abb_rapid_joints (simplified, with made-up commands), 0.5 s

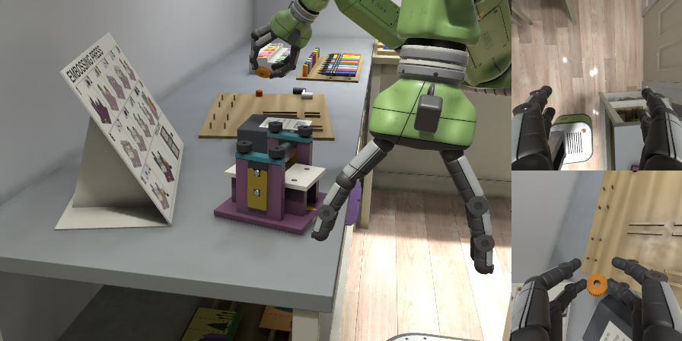R joints -14 -31 75 81 121 112 -49, 543 -177 971, 58 -24 -78, -79 -38 -47, 44, tips 18 -30 146, 18 30 146, -18 22 147, -18 -22 147. L joints 69 -19 92 47 129 135 -123, 246 628 969, 8 23 -97, 100 -7 7, 126, tips 18 74 147, 18 -74 147, -18 -74 147, -18 74 147. Torso joints 675. Base. Camera 276 1134 1229, 20 -91 -36, -98 -22 0
T_ROB_R: MoveAbsJ [-14.2,-31.3,75.5,80.7,121.3,112.2,-48.5], v10, fine, tool0;
T_ROB_R: g_MoveTo 43.7;
T_ROB_R: Set_thumb [18.0,-29.7,146.1];
T_ROB_R: Set_index [18.4,29.9,146.5];
T_ROB_R: Set_middle [-18.4,22.0,146.9];
T_ROB_R: Set_ring [-18.4,-22.0,146.7];
T_ROB_L: MoveAbsJ [68.9,-18.6,92.1,47.4,129.1,135.4,-123.3], v10, fine, tool0;
T_ROB_L: g_MoveTo 126.1;
T_ROB_L: Set_thumb [18.4,74.0,146.6];
T_ROB_L: Set_index [18.4,-74.1,146.5];
T_ROB_L: Set_middle [-18.4,-74.1,146.5];
T_ROB_L: Set_ring [-18.4,74.1,146.5];
Set_torso [674.7];
Set_base [0.0,0.0,0.0];

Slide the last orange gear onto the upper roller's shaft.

T_ROB_R: MoveAbsJ [-23.6,-34.0,75.7,88.9,126.0,123.4,-32.2], v300, fine, tool0;
T_ROB_R: g_MoveTo 44.0;
T_ROB_R: Set_thumb [18.0,-29.9,146.2];
T_ROB_R: Set_index [18.4,29.9,146.2];
T_ROB_R: Set_middle [-18.4,13.3,144.2];
T_ROB_R: Set_ring [-18.4,-13.4,144.1];
